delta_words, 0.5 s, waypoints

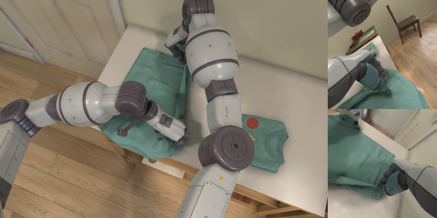R 31 920 611, 32 93 -17, -84 36 40, 0, tips 19 53 153, 31 64 156, 6 63 154. L -21 940 285, 8 100 -2, -94 8 34, 3, tips 22 -45 153, 30 -70 155, 6 -66 155. Base. Camera 1743, -5 92 40, 100 6 0

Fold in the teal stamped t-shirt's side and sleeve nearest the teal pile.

R right 0t507535484i497473487m500490495 L left 2 down 1 away 1 close 3t500491500i500508499m500505500 B500500500
